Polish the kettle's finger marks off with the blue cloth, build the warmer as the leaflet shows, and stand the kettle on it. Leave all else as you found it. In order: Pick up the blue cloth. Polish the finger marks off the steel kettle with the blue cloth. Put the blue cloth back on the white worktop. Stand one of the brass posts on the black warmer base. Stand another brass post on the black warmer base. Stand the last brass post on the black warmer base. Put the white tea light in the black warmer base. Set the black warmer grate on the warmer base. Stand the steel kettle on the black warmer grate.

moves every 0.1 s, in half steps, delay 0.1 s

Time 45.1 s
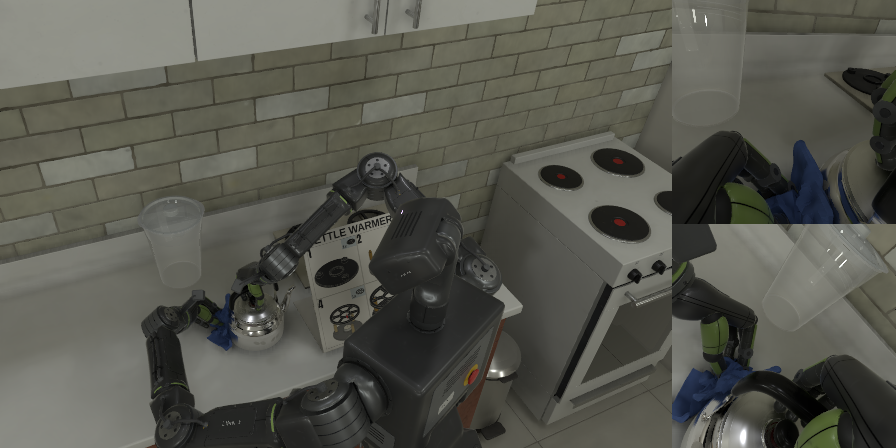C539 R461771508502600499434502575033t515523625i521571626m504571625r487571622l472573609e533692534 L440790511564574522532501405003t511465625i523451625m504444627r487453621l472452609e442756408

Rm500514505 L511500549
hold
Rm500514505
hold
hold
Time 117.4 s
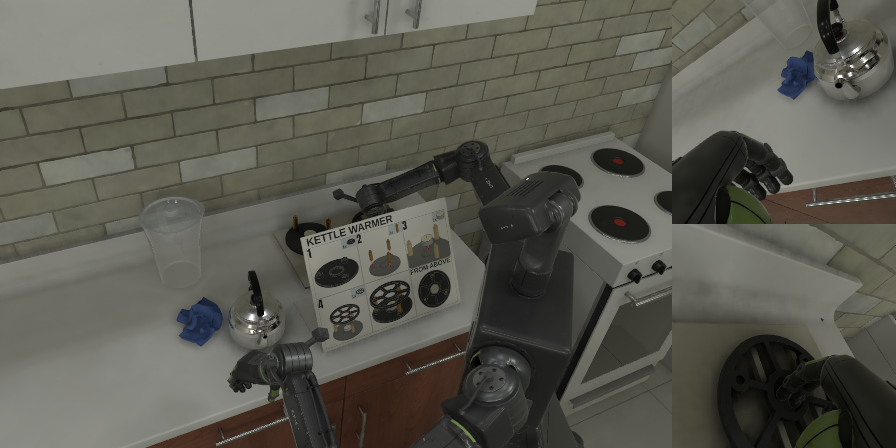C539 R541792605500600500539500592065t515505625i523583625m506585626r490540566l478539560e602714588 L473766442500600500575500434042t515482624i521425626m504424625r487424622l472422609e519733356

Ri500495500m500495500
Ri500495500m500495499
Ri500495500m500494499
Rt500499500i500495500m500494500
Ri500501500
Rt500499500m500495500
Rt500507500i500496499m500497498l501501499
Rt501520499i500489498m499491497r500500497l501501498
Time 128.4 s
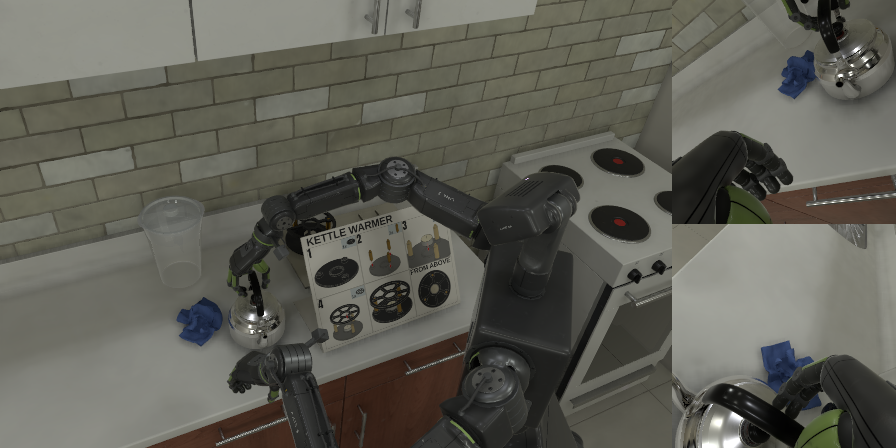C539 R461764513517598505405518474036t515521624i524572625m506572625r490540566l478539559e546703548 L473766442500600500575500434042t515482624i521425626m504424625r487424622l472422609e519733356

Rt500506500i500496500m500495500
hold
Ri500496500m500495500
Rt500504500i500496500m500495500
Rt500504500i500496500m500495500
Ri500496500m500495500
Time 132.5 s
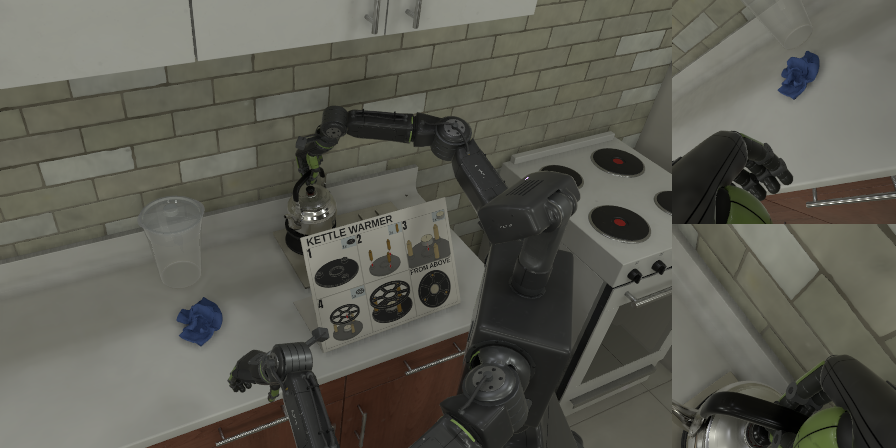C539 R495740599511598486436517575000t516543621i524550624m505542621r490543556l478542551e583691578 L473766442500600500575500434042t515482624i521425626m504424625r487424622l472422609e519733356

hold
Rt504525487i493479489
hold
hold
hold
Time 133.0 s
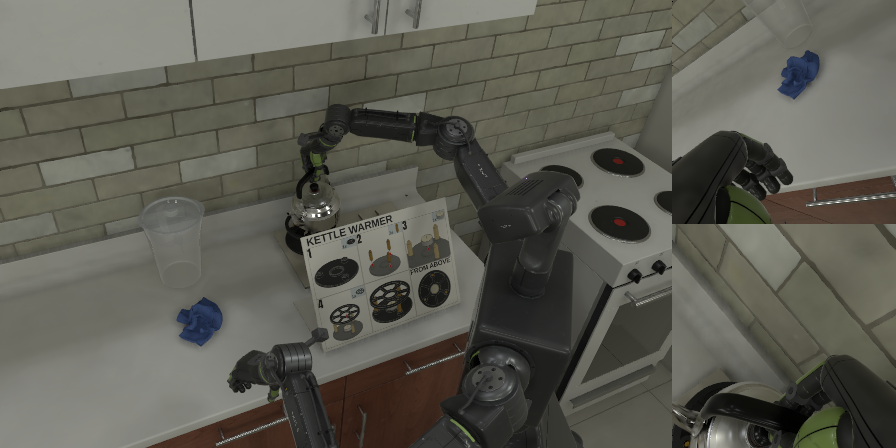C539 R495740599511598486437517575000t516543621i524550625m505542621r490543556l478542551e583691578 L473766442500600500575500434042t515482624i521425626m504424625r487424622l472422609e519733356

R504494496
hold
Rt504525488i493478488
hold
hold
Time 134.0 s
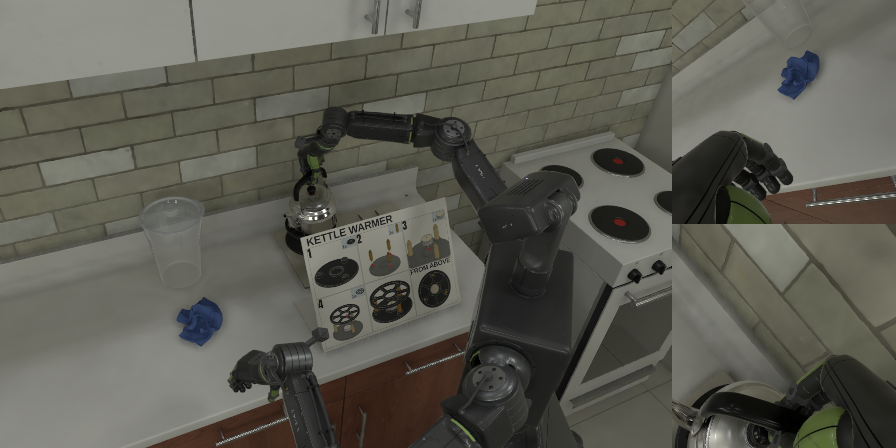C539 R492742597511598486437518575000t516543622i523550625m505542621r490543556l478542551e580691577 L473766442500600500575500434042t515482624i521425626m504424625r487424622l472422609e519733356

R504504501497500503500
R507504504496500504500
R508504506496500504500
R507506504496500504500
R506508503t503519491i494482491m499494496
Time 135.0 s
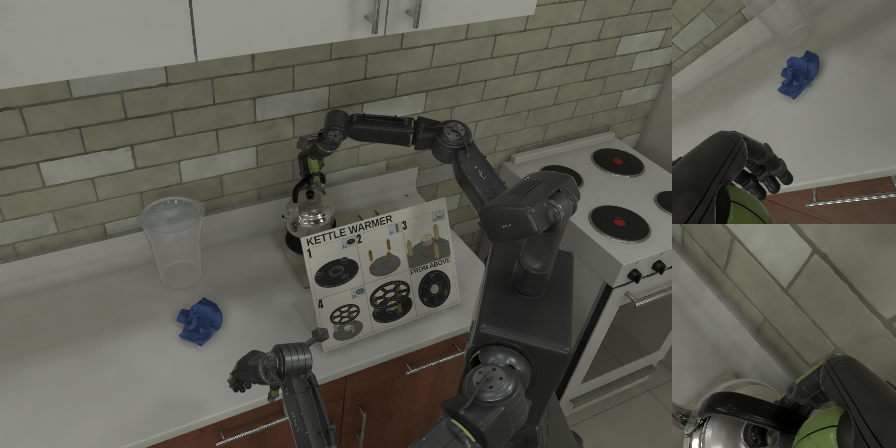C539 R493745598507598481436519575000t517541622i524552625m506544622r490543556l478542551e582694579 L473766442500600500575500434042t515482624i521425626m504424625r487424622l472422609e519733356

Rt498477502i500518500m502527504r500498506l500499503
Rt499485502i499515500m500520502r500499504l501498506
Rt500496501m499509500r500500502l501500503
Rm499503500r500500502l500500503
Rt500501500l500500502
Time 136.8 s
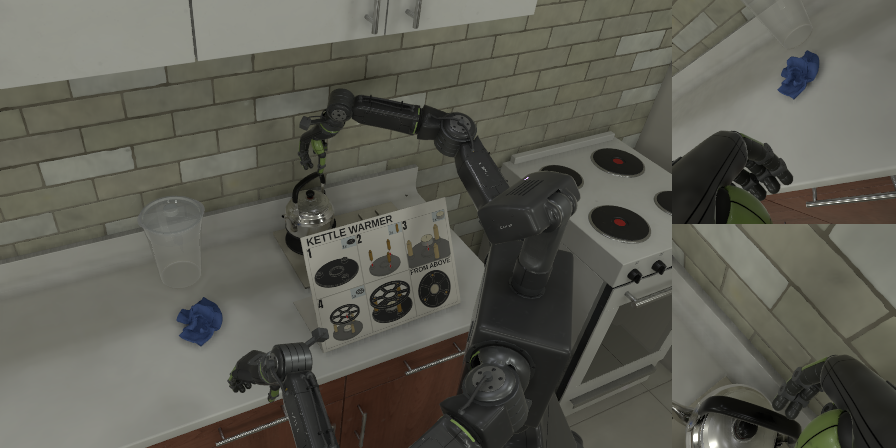C539 R497726594507598482436519575036t515521624i524572625m506572625r490540566l479539560e586686577 L473766442500600500575500434042t515482624i521425626m504424625r487424622l472422609e519733356

R575446436
R576450435
R576452432e557486506
R576456432e552486501
R579466429501502499500e551494503
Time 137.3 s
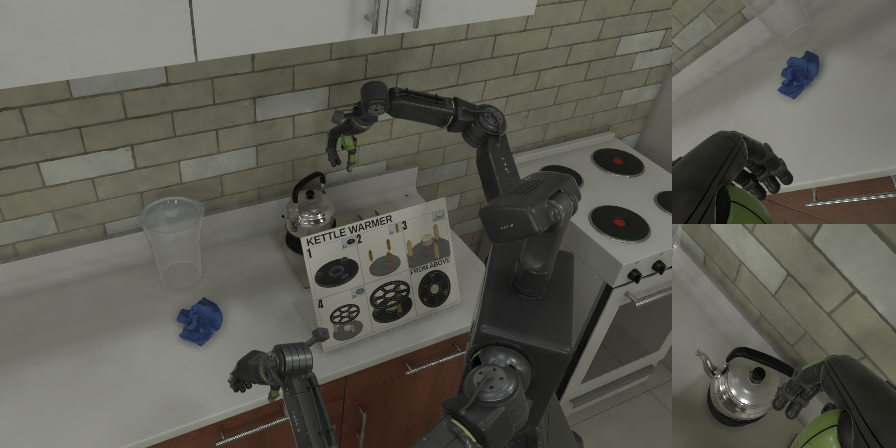C539 R518713577507598482436518575036t515521624i524572625m506572625r490540566l479539560e604682580 L473766442500600500575500434042t515482624i521425626m504424625r487424622l472422609e519733356

R579476429503506500500e547498504
R582482426503506500500e542500503
R583488425503506500500e538500501
R583492425504506499500e533498499
R578492431504506499500e528494497
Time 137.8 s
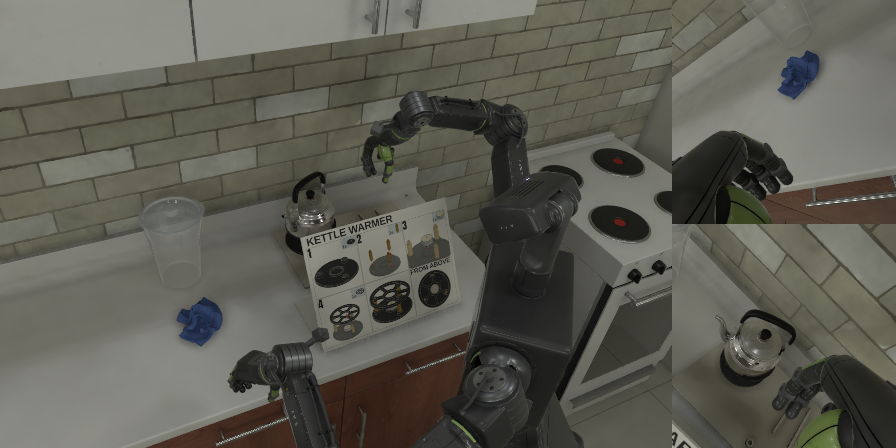C539 R540709557505599486440514579036t515521624i524572625m506572625r490540566l479539560e616682581 L473766442500600500575500434042t515482624i521425626m504424625r487424622l472422609e519733356

R549496456503504500500
R518498484
hold
hold
R501498499499500499500
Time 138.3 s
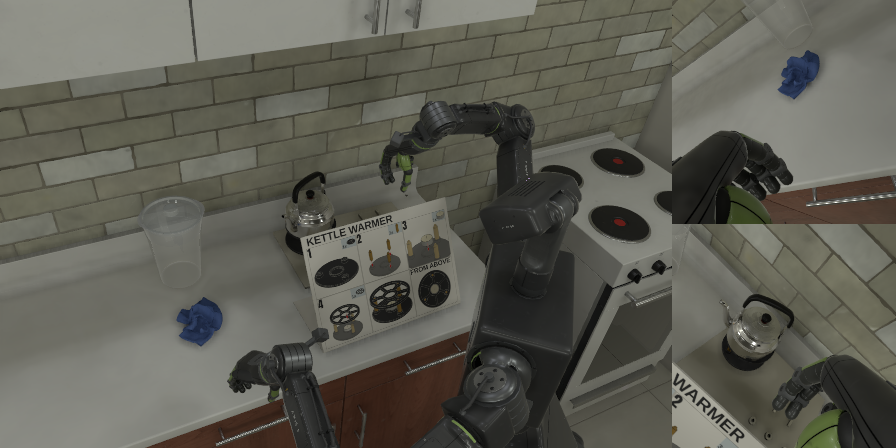C539 R546708552504599487442513580036t515521624i524572625m506572625r490540566l479539560e618682581 L473766442500600500575500434042t515482624i521425626m504424625r487424622l472422609e519733357

hold
hold
hold
hold
hold
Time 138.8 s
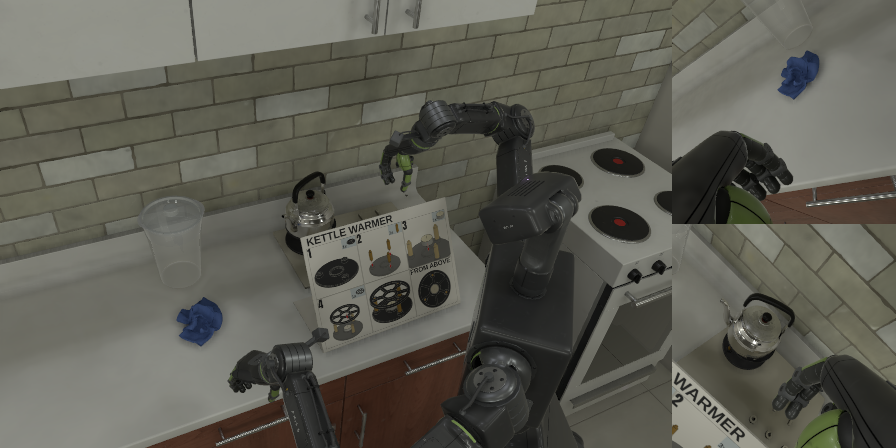C539 R546708552505599487442513580036t515521624i524572625m506572625r490540566l479539560e618682580 L473766442500600500575500434042t515482624i521425626m504424625r487424622l472422609e519733356

hold
hold
hold
hold
hold
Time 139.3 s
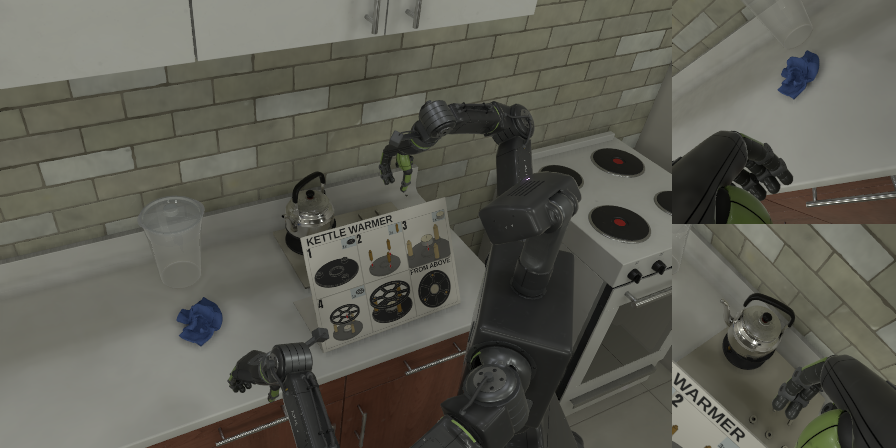C539 R546708552505599487442513580036t515521624i524572625m506572625r490540566l479539560e618682580 L473766442500600500575500434042t515482624i521425626m504424625r487424622l472422609e519733356

done
